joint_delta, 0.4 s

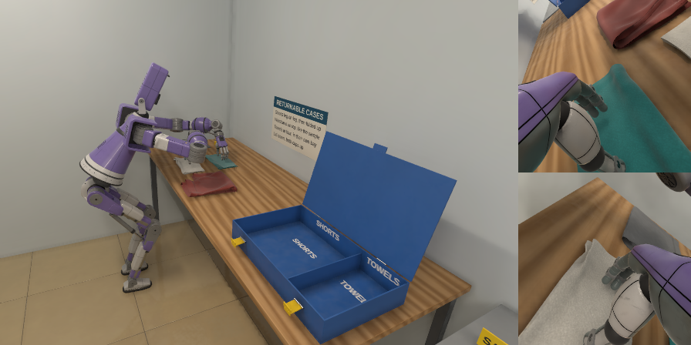R joints 107 44 -82 126 85 -58 -10, 380 -2 41, 0 0 -100, 1 100 0, 70, tips 15 4 124, 21 89 125, 4 89 125, -13 90 121. L joints 108 18 -68 61 98 -73 -53, 611 1 42, 0 -1 -100, -3 100 -1, 70, tips 15 -5 125, 21 -89 125, 4 -89 125, -12 -90 121. Torso joints 319. Base. Camera -196 -2007 789, 45 81 -37, 88 -47 6

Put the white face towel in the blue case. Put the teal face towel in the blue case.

R484501492497482510494501t500500500i500500500m500500500r500500500 L488496499490495506487501t500500500i500500500m500500500r500500500 B500500500
